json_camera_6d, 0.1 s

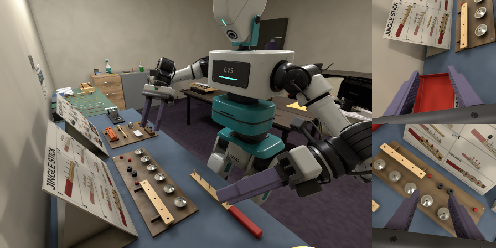R -147 9 727, -25 97 -8, -89 -19 40, 58. L 88 151 374, -85 46 26, 46 39 80, 58. Base. Camera 1283, -1 -92 -40
{"right": {"position": [-0.147, 0.009, 0.727], "rotation": [-0.374, -0.173, -0.911, -0.894, -0.194, 0.404], "gripper": 0.058}, "left": {"position": [0.088, 0.151, 0.374], "rotation": [-0.261, -0.797, 0.544, 0.456, 0.395, 0.798], "gripper": 0.058}, "base": [0.000, 0.000, 0.000]}

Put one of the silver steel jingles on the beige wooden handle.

{"right": {"position": [-0.148, 0.057, 0.738], "rotation": [-0.445, -0.104, -0.889, -0.866, -0.203, 0.457], "gripper": 0.058}, "left": {"position": [0.082, 0.164, 0.362], "rotation": [-0.256, -0.701, 0.665, 0.452, 0.522, 0.724], "gripper": 0.058}, "base": [0.000, 0.000, 0.000]}
